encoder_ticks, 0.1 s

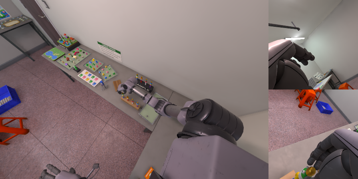R joints 13 17 79 37 -62 -37, 534 -347 162, -1 -1 -100, 88 48 -1, 21, tips 15 29 124, 22 65 125, 5 65 125, -11 40 66, -27 38 59. L joints -26 8 136 136 31 -134, 443 257 383, 75 26 -61, -59 -17 -79, 96, tips 15 12 123, 26 -105 124, 5 -106 125, -16 -106 122, -40 -102 103. Torso joints 666. Base. Camera 197 -56 983, 28 -42 -87, -83 -55 0
2199,2241,2944,2470,1341,1627,21,15,29,124,22,65,125,5,65,125,-11,40,66,-27,38,59,1756,2143,3597,3595,2406,525,96,15,12,123,26,-105,124,5,-106,125,-16,-106,122,-40,-102,103,666,0,0,2048

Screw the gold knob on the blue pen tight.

2304,2274,2805,2642,1193,1267,21,15,29,124,22,65,125,5,64,125,-12,40,65,-27,38,58,1756,2143,3597,3594,2407,525,96,15,12,123,26,-105,124,5,-106,125,-16,-106,122,-40,-102,103,666,0,0,2048
